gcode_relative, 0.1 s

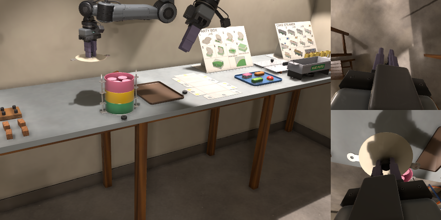R 332 -428 1057, 0 0 -100, -98 -22 0, 23. L 412 246 1239, 56 0 -83, -47 -83 -32, 14. Base. Camera 1141 924 1469, -64 -66 -41, -73 68 4

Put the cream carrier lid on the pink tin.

T1 G91 G1 X-16.3 Y22.1 Z-3.3 A0.1 B0.4 C-1.5 S0.3
